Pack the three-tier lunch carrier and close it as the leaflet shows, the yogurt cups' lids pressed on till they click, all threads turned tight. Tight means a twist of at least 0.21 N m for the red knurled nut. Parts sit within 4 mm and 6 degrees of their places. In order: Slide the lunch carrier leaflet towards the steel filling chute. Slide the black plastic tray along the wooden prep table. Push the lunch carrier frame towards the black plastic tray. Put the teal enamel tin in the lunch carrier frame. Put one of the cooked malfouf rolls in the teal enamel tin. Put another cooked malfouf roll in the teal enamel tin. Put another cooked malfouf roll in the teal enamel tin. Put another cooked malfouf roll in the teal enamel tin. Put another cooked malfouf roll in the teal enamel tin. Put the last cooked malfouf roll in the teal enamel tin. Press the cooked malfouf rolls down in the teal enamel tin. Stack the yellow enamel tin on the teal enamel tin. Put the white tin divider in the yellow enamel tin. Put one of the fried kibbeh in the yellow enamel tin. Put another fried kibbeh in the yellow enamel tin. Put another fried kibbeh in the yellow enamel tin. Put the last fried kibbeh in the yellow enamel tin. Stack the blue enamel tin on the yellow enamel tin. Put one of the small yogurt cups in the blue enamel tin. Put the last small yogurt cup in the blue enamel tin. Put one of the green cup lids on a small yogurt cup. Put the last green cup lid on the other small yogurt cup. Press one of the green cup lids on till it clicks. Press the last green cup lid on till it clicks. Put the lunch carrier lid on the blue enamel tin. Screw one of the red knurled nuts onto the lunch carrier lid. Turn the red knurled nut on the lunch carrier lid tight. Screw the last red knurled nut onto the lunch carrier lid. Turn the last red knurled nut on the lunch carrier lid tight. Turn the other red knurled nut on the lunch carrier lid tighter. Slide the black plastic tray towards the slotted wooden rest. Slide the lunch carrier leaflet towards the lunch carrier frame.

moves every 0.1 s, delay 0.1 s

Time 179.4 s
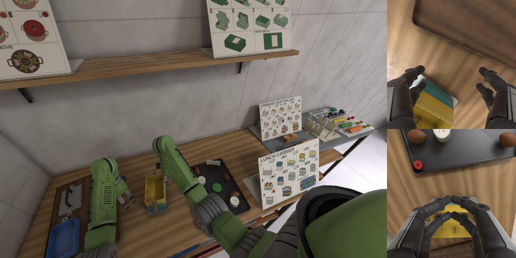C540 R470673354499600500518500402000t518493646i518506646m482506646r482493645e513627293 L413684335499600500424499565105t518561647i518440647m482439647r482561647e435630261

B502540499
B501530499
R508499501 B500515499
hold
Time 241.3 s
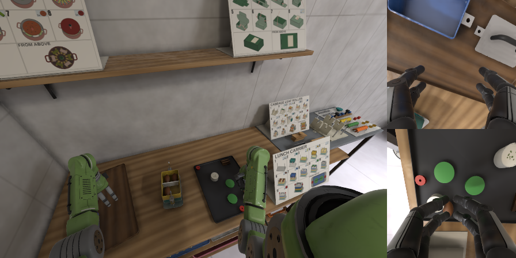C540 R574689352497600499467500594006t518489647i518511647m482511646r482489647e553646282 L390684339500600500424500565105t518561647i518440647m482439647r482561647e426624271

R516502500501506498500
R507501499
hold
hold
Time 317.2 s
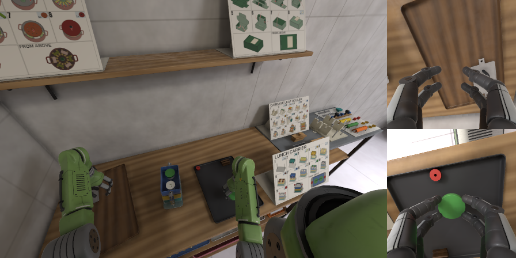C540 R553689343500600501401500485038t519474646i518528646m482528646r482473646e546638266 L389673338500600500401500483040t518528646i518472646m482472647r482528647e426619270

R456469502
R455470502
R454470502
R454470502
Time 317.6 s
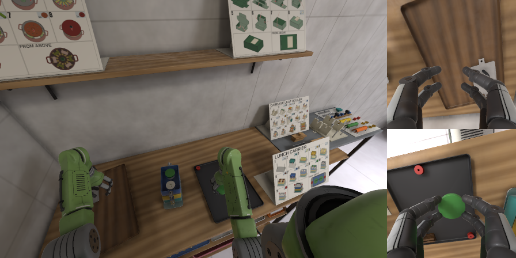C540 R537677343501600501401501485038t519474646i518528646m482528646r482473646e544635269 L389673338500600500401500483040t518528646i518472646m482472647r482528647e426619270

R454470502
R452473502
R451478502500499501500
R449485502
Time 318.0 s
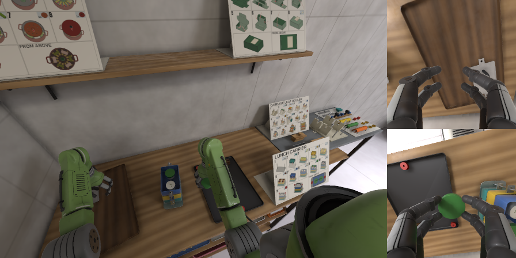C540 R517665345501600500401501485038t519474646i518528646m482528646r482473646e539628275 L389673338500600500401500483040t518528646i518472646m482472647r482528647e426619270

R448490502
R447494502
R448497502
R451499502
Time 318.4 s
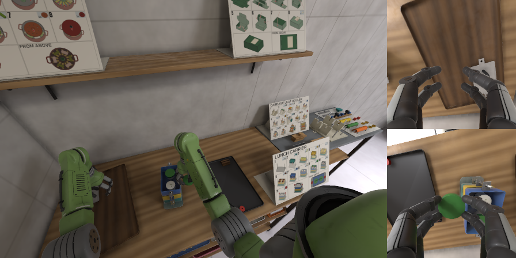C540 R491660346501600500401501484038t519474646i518528646m482528646r482473646e526624285 L390673338500600500401500483040t518528646i518472646m482472647r482528647e426619270

R456499501
R469499501
R482499500
R493499500
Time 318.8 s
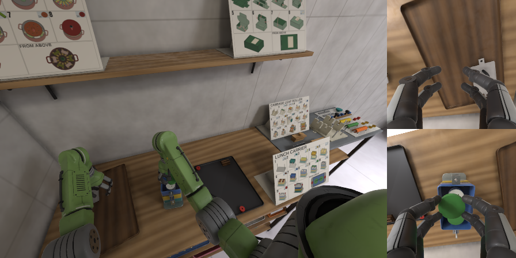C540 R475660347501600500401501484038t519474646i518528646m482528646r482473646e519624289 L390673338500600500401500483040t518528646i518472646m482472647r482528647e427619270

R499499499
hold
hold
hold
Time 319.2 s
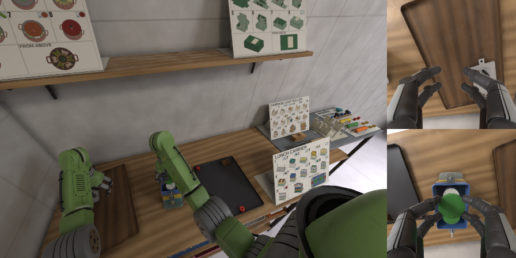C540 R473660347500600500401500484038t519474646i518528646m482528646r482473646e518624290 L390673338500600500401500483040t518528646i518472646m482472647r482528647e427619270

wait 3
R502499499
hold
R502499499
hold
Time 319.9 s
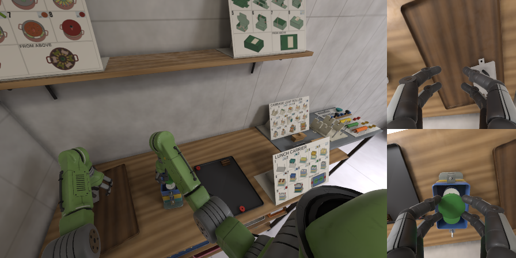C540 R473660347500600500401500484038t519474646i518528646m482528646r482473646e518624290 L390673338500600500401500483040t518528646i518472646m482472647r482528647e427619270

hold
R501504499
R502509499
R502518498e502508499
R501524498e503507497
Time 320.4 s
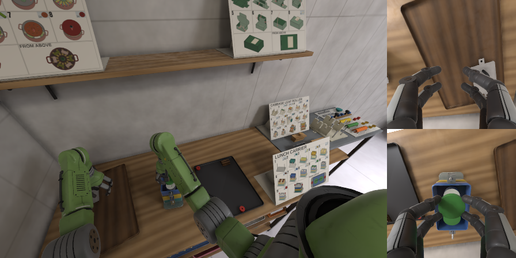C540 R473662347500600500401500484038t519474646i518528646m482528646r482473646e518626290 L390673338500600500401500483040t518528646i518472646m482472647r482528647e427619270

R501523498e503507497
R501518499
R501513499
R501507499
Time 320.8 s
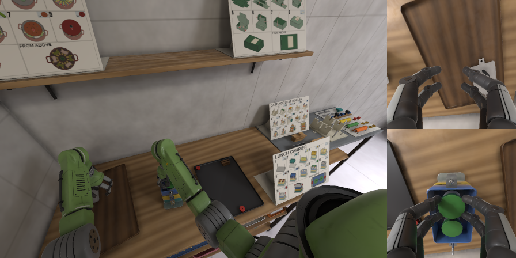C540 R473672347500600500401500484038t519474646i518528646m482528646r482473646e520629288 L390673338500600500401500483040t518528646i518472646m482472647r482528647e426619270

R501503499
hold
hold
hold
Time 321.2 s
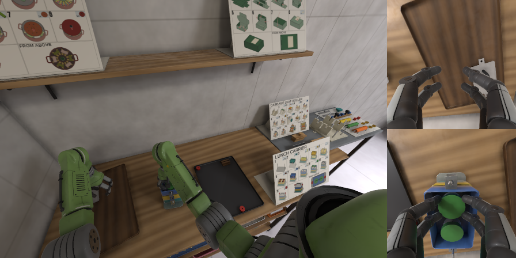C540 R473674347500600500401500484038t519474646i518528646m482528646r482473646e520630288 L390673338500600500401500483040t518528646i518472646m482472647r482528647e427619270

Rt500504499i501494499m501494499r501506499
Rt500501500i500499500m500499500r500501500
Rt500499500i500501500m500501500r500499500
Rt500498500i500502500m500502500r500499500
Rt500498500i500502500m500502500r500498500
Rt500497500i500502500m500503500r500497500
Rt500495500i500504500m500504500r500495500
Ri500503500m500503500r500496500
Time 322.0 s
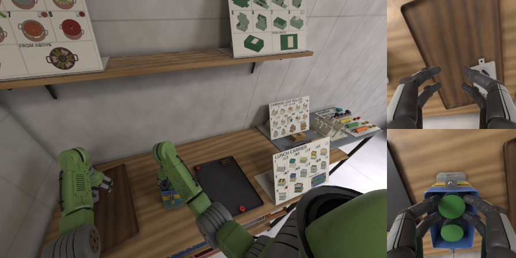C540 R473674347500600500401500484045t519470647i518531647m482531647r482470647e520630288 L390673338500600500401500483040t518528646i518472646m482472647r482528647e427619270

Ri500502500
Rt499499500r500497500
R502496499
R501491499m500502500
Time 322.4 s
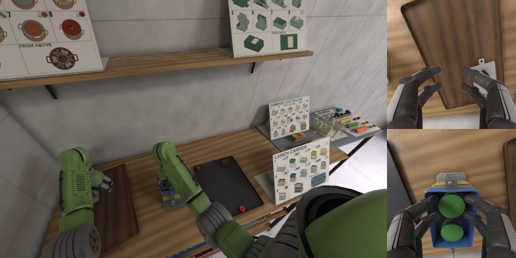C540 R473674347500600500401500484050t519467647i518533647m482533647r482468647e520630288 L390673338500600500401500483040t518528646i518472646m482472647r482528647e427619270

R501487499m500501500
R501485499
R501489499r500501500
hold
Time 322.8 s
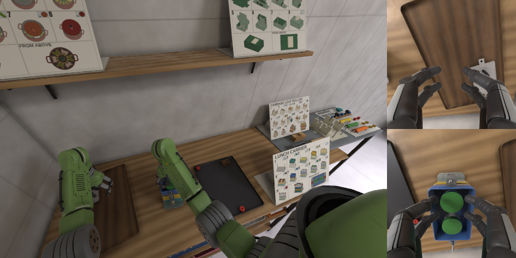C540 R473668347500600500401500484050t518467647i518533647m482534647r482466647e520627288 L390673338500600500401500483040t518528646i518472646m482472647r482528647e427619270

R501498499
hold
hold
R501501500t500505500i500495500m500495500r500505500
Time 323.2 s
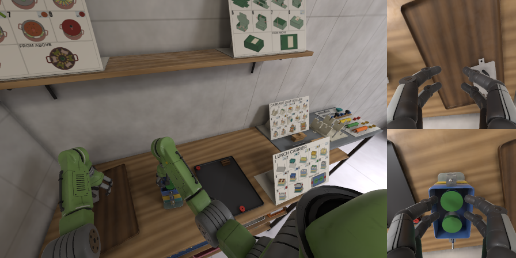C540 R473668347500600500401500484050t518467647i518533647m482534647r482467647e519627288 L390673338500600500401500483040t518528646i518472646m482472647r482528647e427619270

R501502501
R501501504t500505500i500495500m500495500r500505500
R500499508t500505500i500495500m500495500r500505500
R498499513t500505500i500495500m500495500r500505500
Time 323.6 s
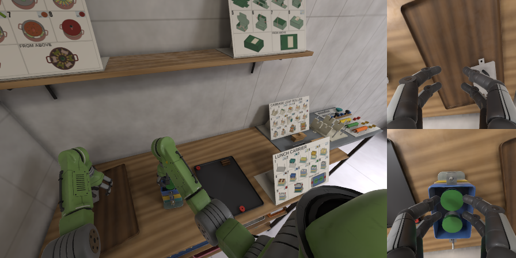C540 R473668349500600500401500484041t518472647i518529647m482529647r482472647e519627289 L390673338500600500401500483040t518528646i518472646m482472647r482528647e426619270

R498500517t500505500i500495500m500495500r500505500
R497499520t500505500i500495500m500495500r500505500
R497499522t500505500i500495500m500495500r500505500
R497499521t500505500i500495500m500495500r500505500
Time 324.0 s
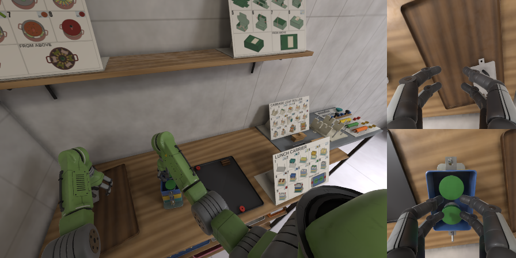C540 R472668357500600500401500484029t518478647i518523647m482523647r482477647e516625295 L390673338500600500401500483040t518528646i518472646m482472647r482528647e427619270

R498499518t500505500i500495500m500495500r500505500
R499499513t500505500i500495500m500495500r500505500
R500501509t500505500i500495500m500495500r500505500
R500504504t500505500i500495500m500495500r500505500
